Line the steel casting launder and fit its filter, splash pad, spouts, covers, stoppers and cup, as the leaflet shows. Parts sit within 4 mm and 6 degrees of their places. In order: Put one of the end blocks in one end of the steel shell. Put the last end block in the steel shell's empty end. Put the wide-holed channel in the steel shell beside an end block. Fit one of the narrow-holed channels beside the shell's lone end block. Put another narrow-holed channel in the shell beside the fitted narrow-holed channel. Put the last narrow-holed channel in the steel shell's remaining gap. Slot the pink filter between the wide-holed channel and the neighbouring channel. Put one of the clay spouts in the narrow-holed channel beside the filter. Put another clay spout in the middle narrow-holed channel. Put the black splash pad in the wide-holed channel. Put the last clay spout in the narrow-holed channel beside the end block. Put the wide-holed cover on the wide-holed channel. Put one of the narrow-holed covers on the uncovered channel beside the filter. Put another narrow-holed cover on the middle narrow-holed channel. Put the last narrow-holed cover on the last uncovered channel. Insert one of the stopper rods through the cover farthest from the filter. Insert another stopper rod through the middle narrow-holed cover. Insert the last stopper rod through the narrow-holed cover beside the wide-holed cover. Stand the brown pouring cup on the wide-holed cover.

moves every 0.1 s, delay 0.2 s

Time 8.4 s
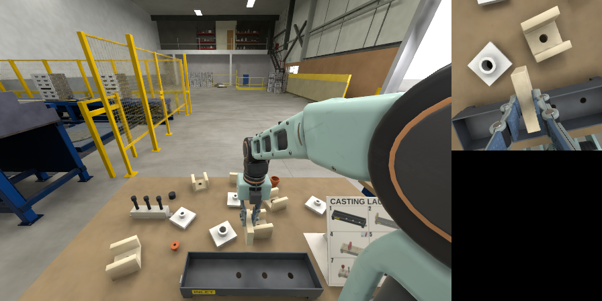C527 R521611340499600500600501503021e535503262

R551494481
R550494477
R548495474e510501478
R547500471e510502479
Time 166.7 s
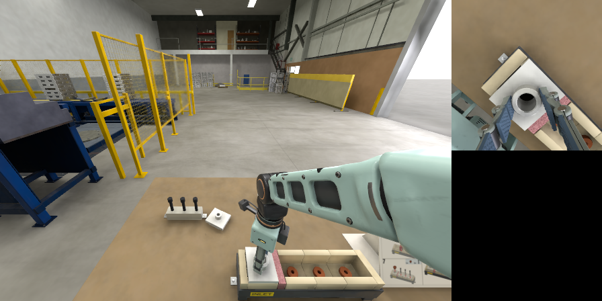C527 R529623315500600499549500587045e540503243

hold
hold
hold
R500490500
R498481502
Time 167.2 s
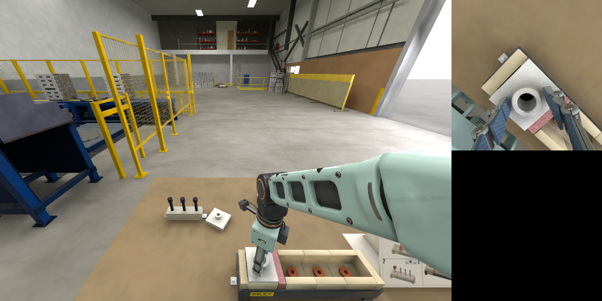C527 R529623315500600499549500587058e540503243

R491481516
R482487532
R475497542
R473505544
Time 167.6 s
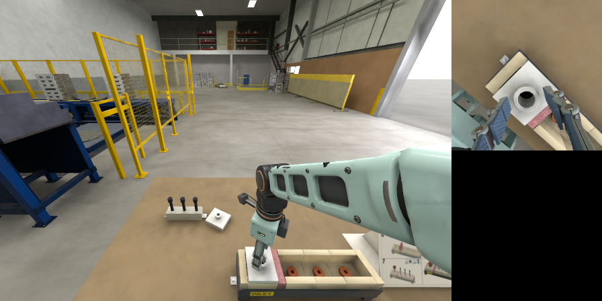C527 R527617318500600500549500587058e540504243

R474509543
R474510544
R474510544
R474511545
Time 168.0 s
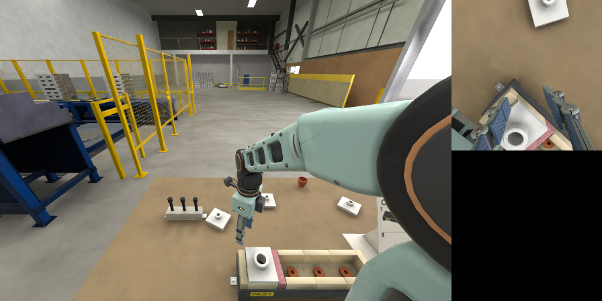C527 R516618335501600498549501587058e534503263

R474511544
R474511543
R475512543
R476516542
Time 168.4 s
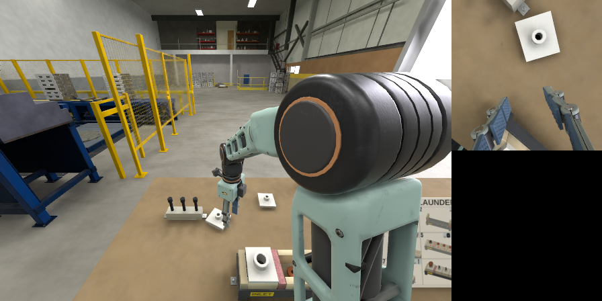C527 R505622354501600498549501587058e527508283

R480523535
R484529528
R490526517
R496519507
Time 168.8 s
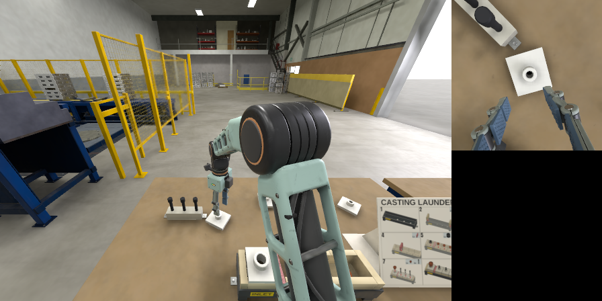C527 R495628370501600498549501587058e519516300

R500510501
hold
R500500500
R500500500501500500500
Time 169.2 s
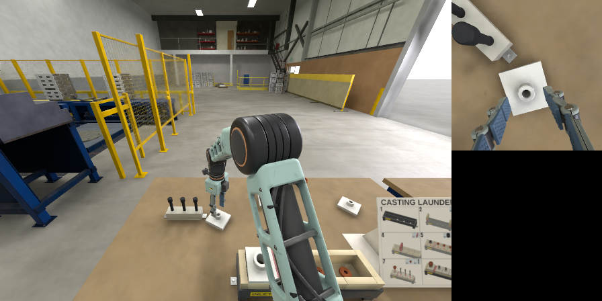C527 R492638376500600499549501587058e517521306

R500500500
hold
R500501500
R500506499
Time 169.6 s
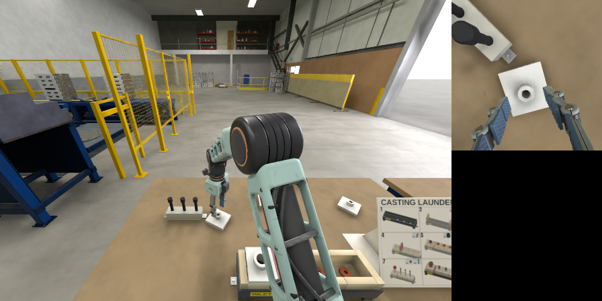C527 R492638376500600500549500587058e517521306

R499511498
R499516499
R499517500500500500486
R500515500
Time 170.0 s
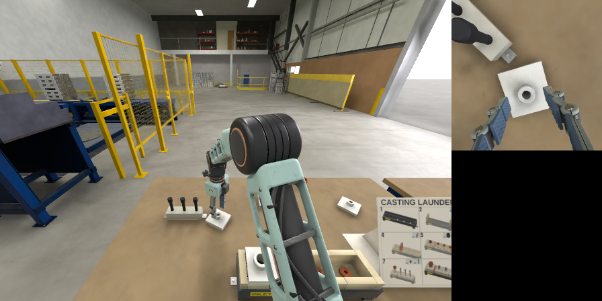C527 R492640375500600500549500587058e517522307

R500510500
R500505500
hold
hold
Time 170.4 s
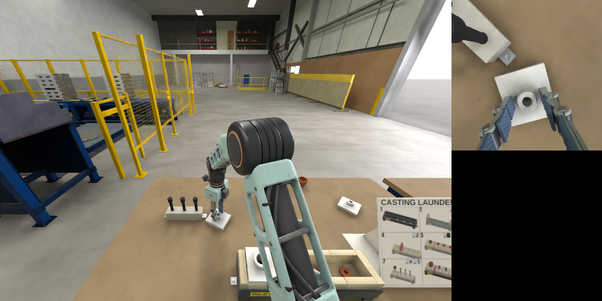C527 R491646375500600500549500587044e516524309

R500500499500500500475
hold
R500500500
hold
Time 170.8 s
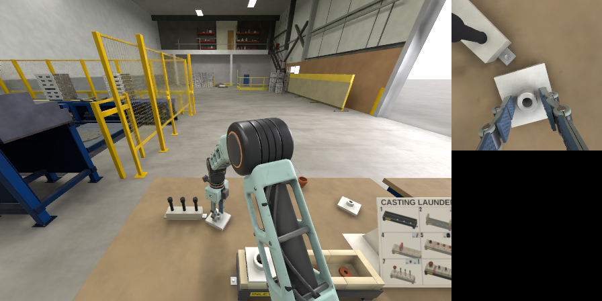C527 R491647375500600500549500587044e516524310

hold
hold
hold
hold
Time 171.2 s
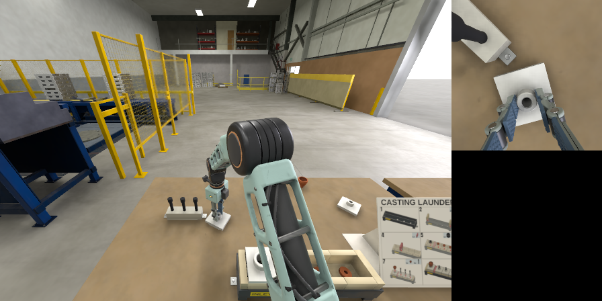C527 R491647375500600500549500587031e516524310

R501488500
R501474500500501500500
R502459497500505500500
R505451494500510500500
R509447491500513500500
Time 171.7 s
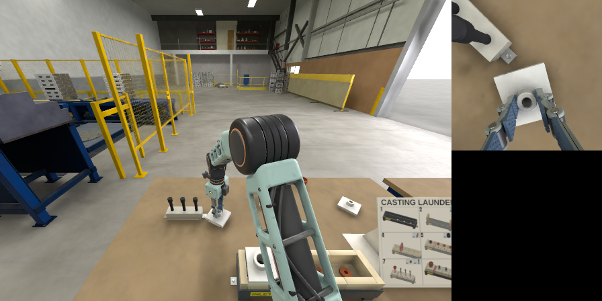C527 R491642375500600500549500587031e517522307

R514451486500515500500
R521456480500516500500
R527462474499516500500
R533472469499516500500
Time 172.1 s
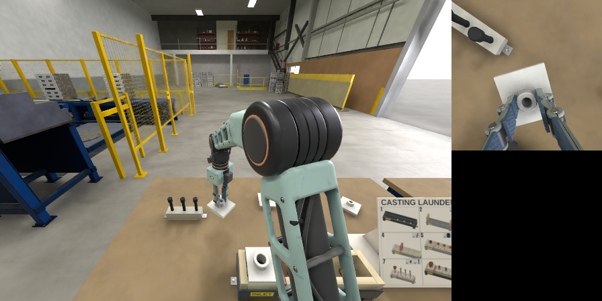C527 R496618370500600501567499575031e521513295

R537482466499516500500
R538492463499516500500
R540497462499516500500
R540499462499516500500
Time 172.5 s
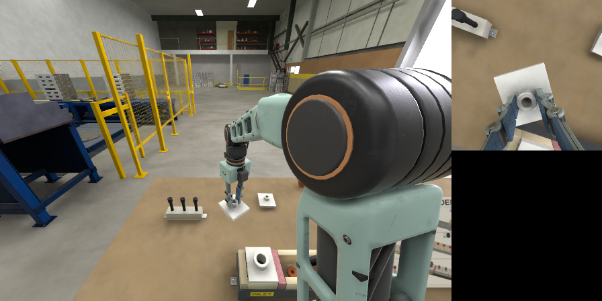C527 R511608357500600501582500557031e528506279

R540500463499516500500
R540501463499516499500
R539501463499515499500
R541501465499515499500
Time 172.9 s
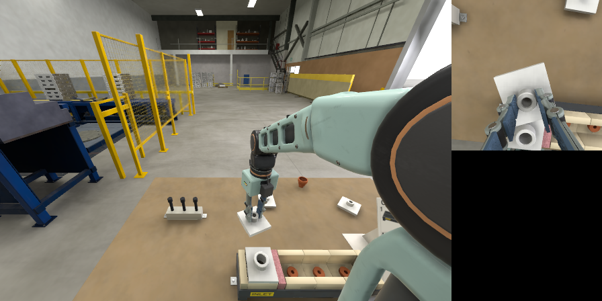C527 R528608341499600501594501535031e536503261

R542503468499516500500
R540508468498516500500
R536512468499514499500e506503479
R526516472499509499500
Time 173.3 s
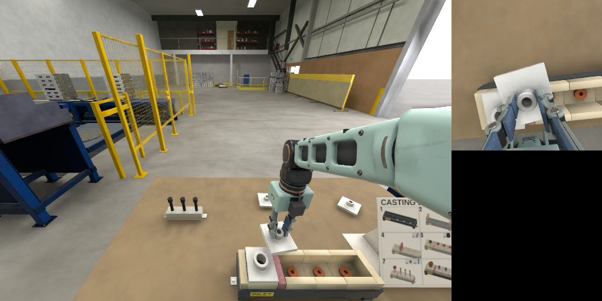C527 R546609326499600501599501512031e540503247

R517518478499505499500
R509517487
R503513495500501499500
R501507499
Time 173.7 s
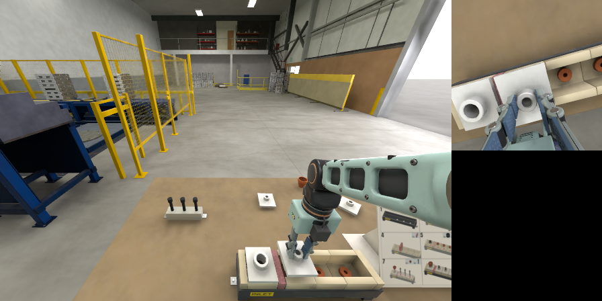C527 R556616315499600500600501500031e541504239

hold
hold
hold
R500500501
R500502501
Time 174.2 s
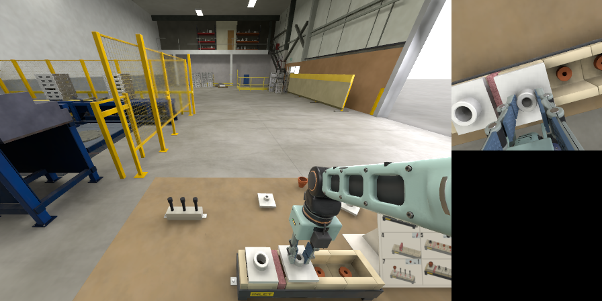C527 R557619314500600500600500499031e541504240

R500503501
R500503500499500500500
R500503500
R500504501
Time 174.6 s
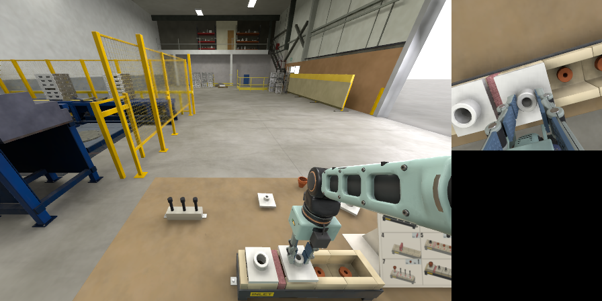C527 R557620315500600500600500499031e541504241

R500504500
R500504500
R500504500
R500504500
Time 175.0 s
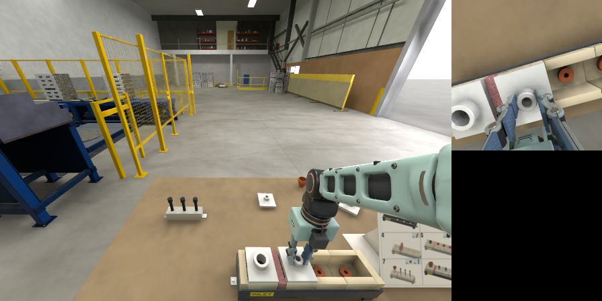C527 R557621315500600499600500500031e541503243

R500503500
hold
hold
R500500500
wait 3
R500500500500500500513
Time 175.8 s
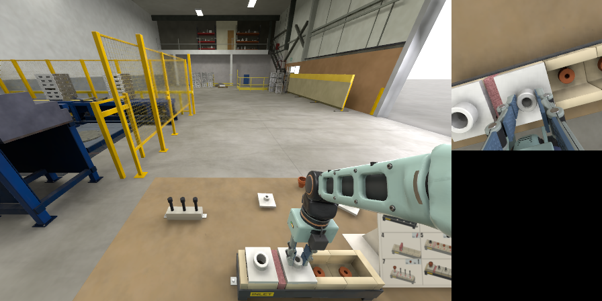C527 R557622315500600499600500499031e541503244

hold
hold
hold
hold
hold
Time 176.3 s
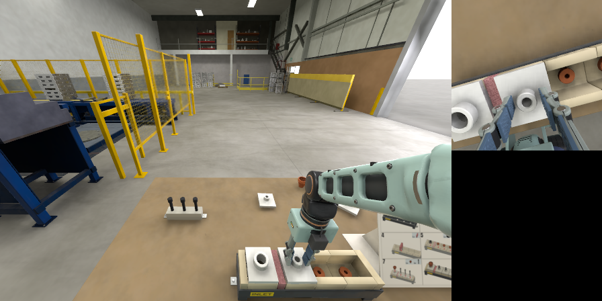C527 R557622315500600499600500499044e541503244

R500489500
R500479504500501500514
R501480521
R501488540500500500500
R501498551
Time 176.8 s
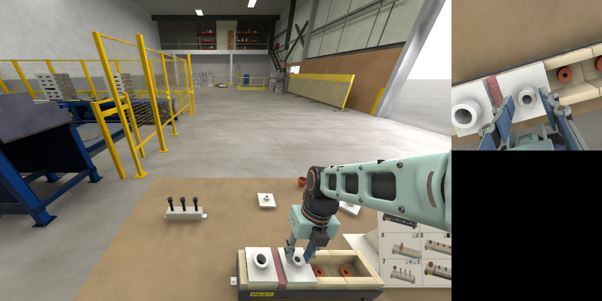C527 R557618316500600499600500499047e541504242

R501504554
R501509554
R501511555
R502512553
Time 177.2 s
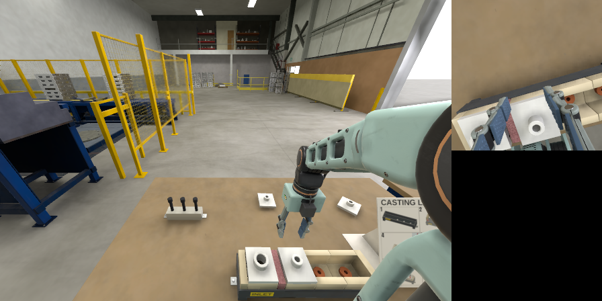C527 R557616335500600498600500499058e538503261

R502512554
R501512554
R501512553
R502512553502500500500
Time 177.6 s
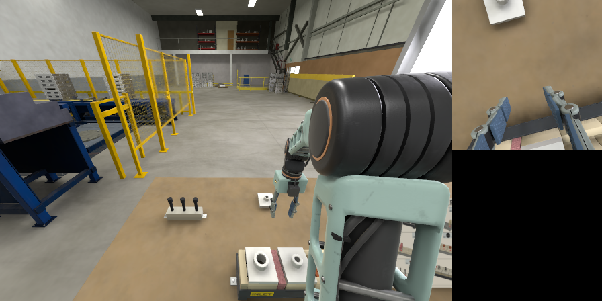C527 R557620355500600498600500499058e535508286

R502512553
R501513552
R501516551
R501519548
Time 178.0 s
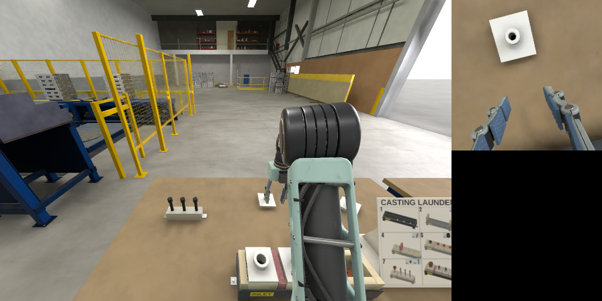C527 R557626381500600498600500499058e535518306

R501520543
R501520529
R501517515
R501509506
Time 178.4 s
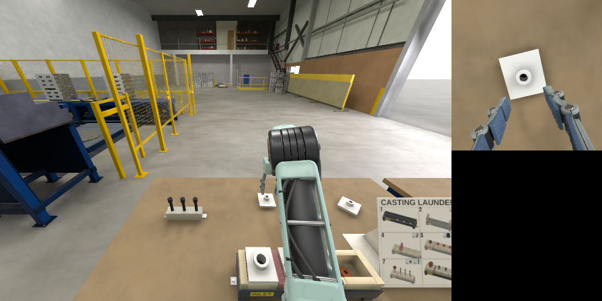C527 R557632400500600498600500499058e536533323

hold
hold
hold
R500506500
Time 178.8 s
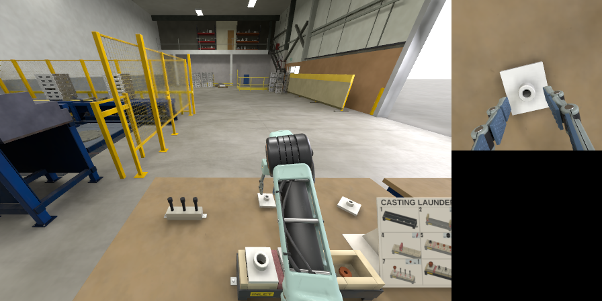C527 R557638406500600499600500499058e537538326

R500512500
R500517500
R500519500500500500486
R500516499
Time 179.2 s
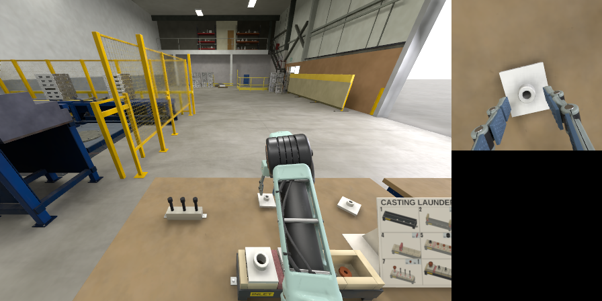C527 R557641406500600500600500499058e537538327

R500510500
R500504500
R500502500
hold
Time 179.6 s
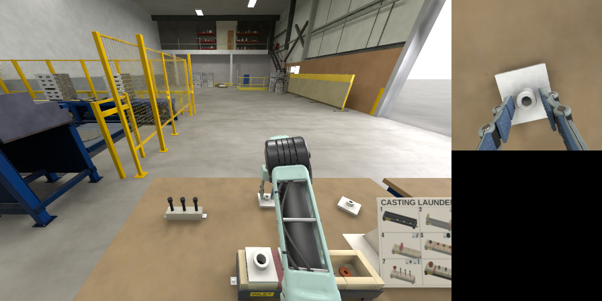C527 R557647406500600500600500499044e537541329

R500500500500500500475
hold
hold
hold
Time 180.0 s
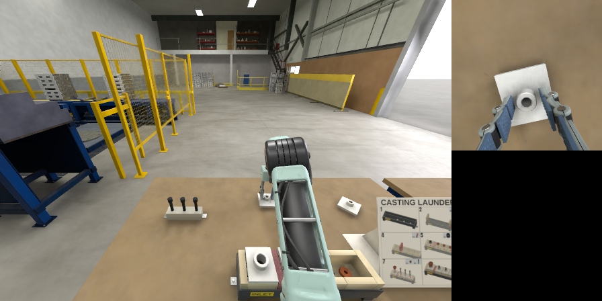C527 R557648406500600500600500499043e537541329

hold
hold
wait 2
R500488499
R500474497e495488491
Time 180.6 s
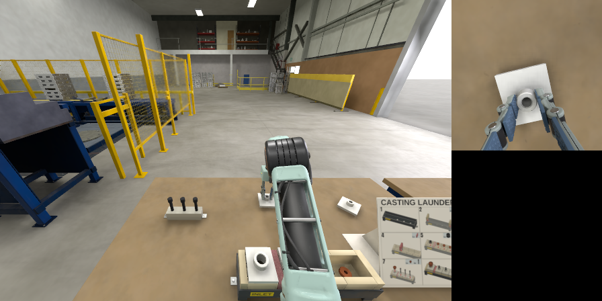C527 R557648406500600500600500499031e537541329

R502461489
R504455480500499500500
R508458468
R509466459
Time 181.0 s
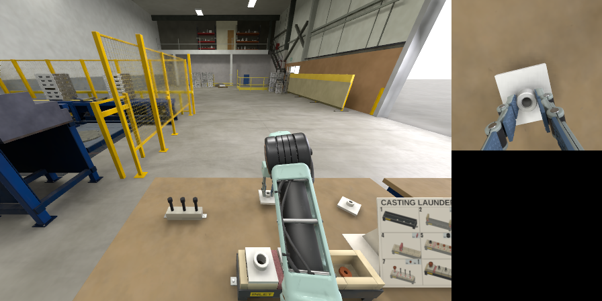C527 R558640405500600500600500499031e536536325

R510475453499499500500
R511481449
R513487447499499500500
R513490446
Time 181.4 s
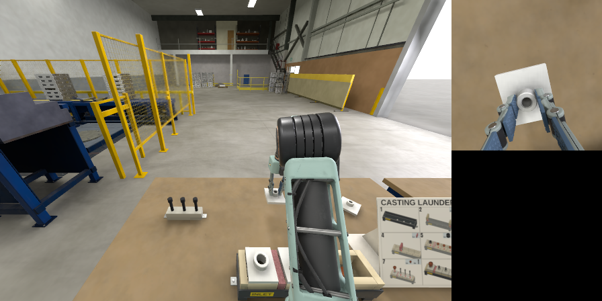C527 R562623388500600501600500500031e536521309

R512492446
R512492447498499500500
R513492446
R512492447499499500500
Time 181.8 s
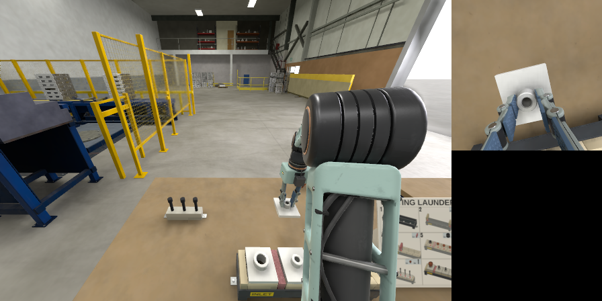C527 R567618365500600501600500501031e538510290

R512493446
R512493447
R513495447
R513498448499499501500
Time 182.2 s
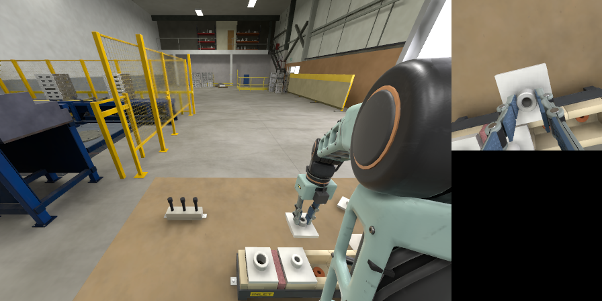C527 R573615342500600501600500503031e540504270

R510504457
R507508467
R505511481
R503511492499500499500
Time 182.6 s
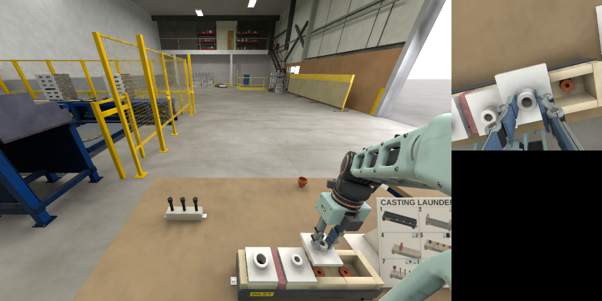C527 R578614320499600501600501504031e540503253

R501508498
hold
hold
R500499500
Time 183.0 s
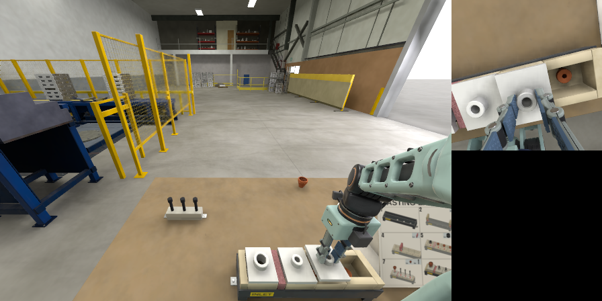C527 R579619315500600500600500504031e540503251

hold
R500501500
R499503500
R499503500
R499503500
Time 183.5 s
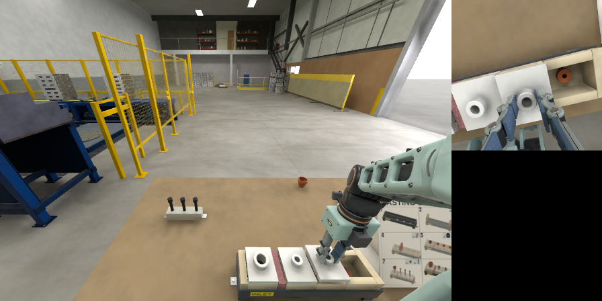C527 R579619315500600500600500504031e540503251

R500504500
R500504500
R500504500
R500504500
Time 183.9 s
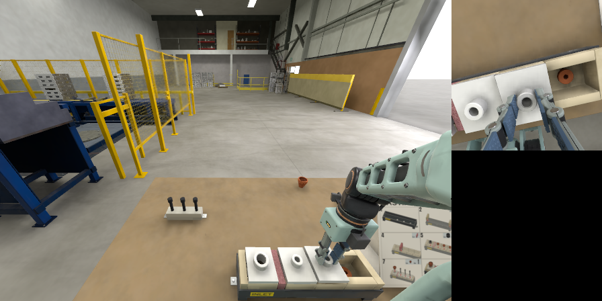C527 R579621315500600500600500504031e540503252

R500504500
R500503500
R500502500
hold
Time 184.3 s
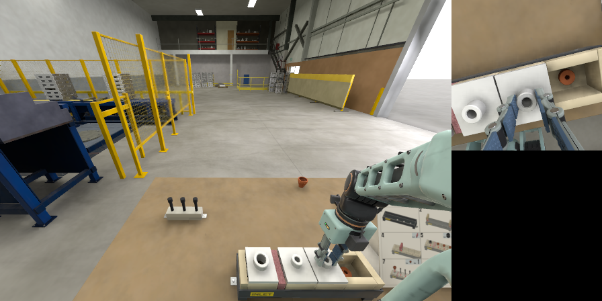C527 R579622315500600500600500504031e540503254

hold
R500500500
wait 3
R500500500500500500513
hold
hold
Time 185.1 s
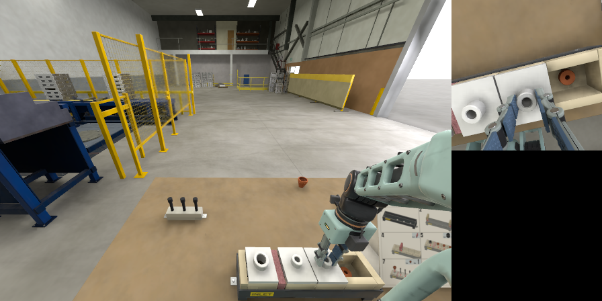C527 R579623315500600500600500504032e540503254

hold
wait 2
R500488500
R501477503500500500514
R507472518500501500500
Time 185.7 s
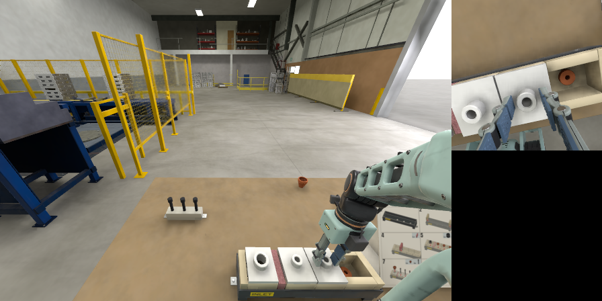C527 R579623315500600500600500504044e540503254

R513475534501503501500
R518484547502505501500
R521494550503506500500
R526501550504507499500
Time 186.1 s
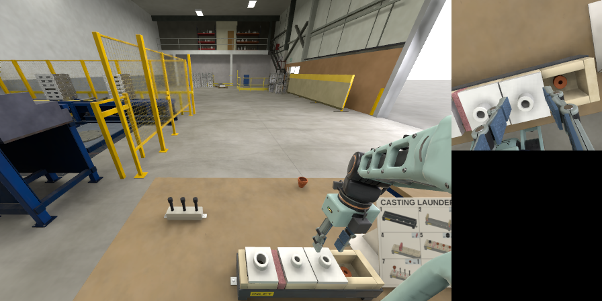C527 R582612322500600501600500502058e540503255

R530504547504507499500
R535504543505507499500
R539504541505507499500
R543503538505507499500
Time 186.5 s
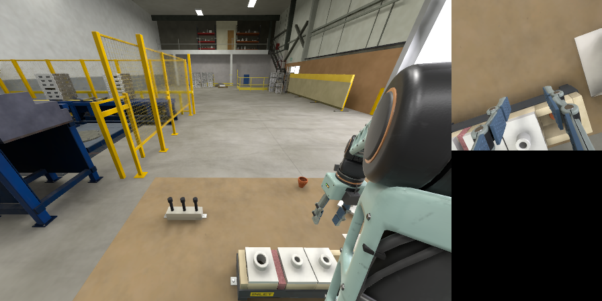C527 R592611344500600505600501492058e543505277

R545504536505507499500
R547504533505507498500
R548504530505507498500
R549504529505507498500
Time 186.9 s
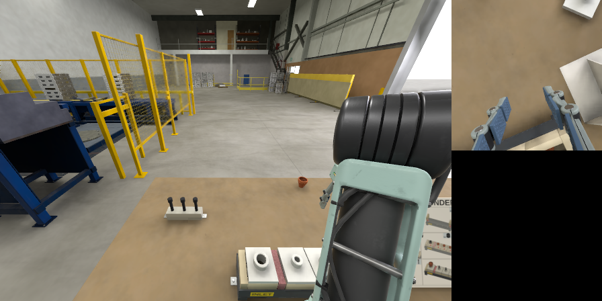C527 R607612358501600510599501483058e550513294

R549504529504507498500
R549504528504508498500
R549505528505507498500
R550507527505507497500
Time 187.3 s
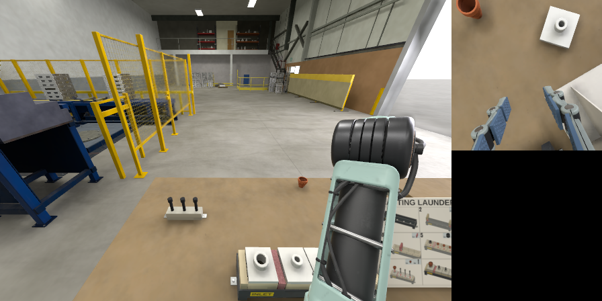C527 R630614374504599515596501472058e562524307

R548512527505507497500
R546520526504507497500
R542528524504507498500
R533538518504506498500
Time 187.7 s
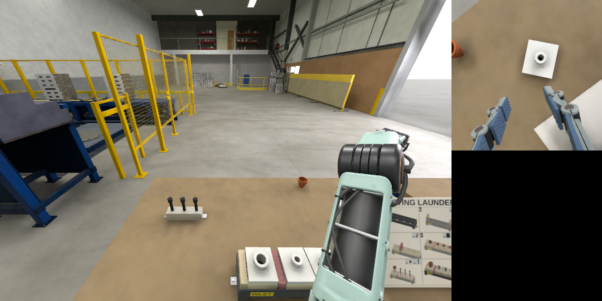C527 R650617386508598520593500462058e577540316

R523542512504504498500
R513535507503503498500
R506525503
R502513501
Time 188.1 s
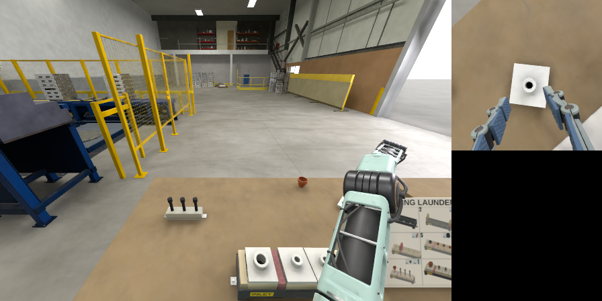C527 R664632394511597523589500455058e589560320

hold
hold
hold
R501506501
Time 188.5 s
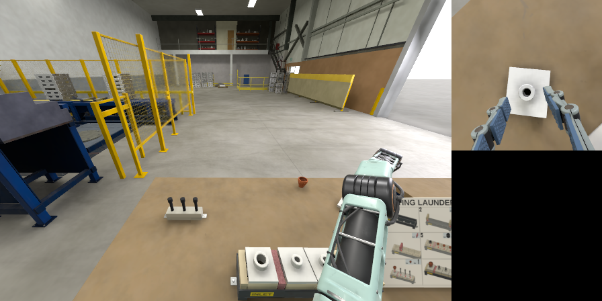C527 R665638394513596524588500453058e590562321

R501513503
R502518504
R502517504500500500486
R502514503
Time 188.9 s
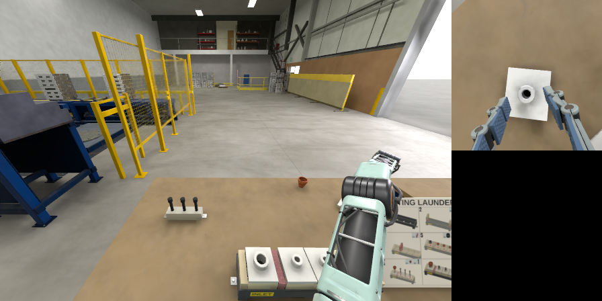C527 R666641395513596524588500453058e590564321

R502511503
R501506502
hold
hold
